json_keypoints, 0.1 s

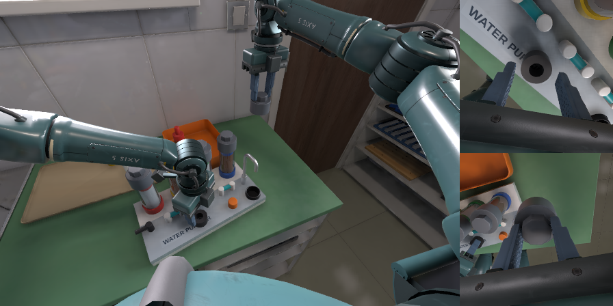R 602 -240 1100, 0 1 -100, 22 -97 -1, 36. L 400 -7 883, 3 2 -100, 76 -65 1, 53. Base. Camera 110 -20 1360, 71 -18 -68, -25 -97 0
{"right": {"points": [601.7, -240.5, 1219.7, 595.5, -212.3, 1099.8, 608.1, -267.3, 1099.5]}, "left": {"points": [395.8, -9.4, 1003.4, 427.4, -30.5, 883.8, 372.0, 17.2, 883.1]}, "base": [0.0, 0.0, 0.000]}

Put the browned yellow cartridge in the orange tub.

{"right": {"points": [601.6, -240.6, 1219.9, 596.6, -217.2, 1100.0, 607.0, -262.6, 1099.8]}, "left": {"points": [386.6, -19.4, 1050.4, 421.1, -25.4, 932.6, 385.0, 13.7, 932.0]}, "base": [-0.1, -0.1, 0.000]}
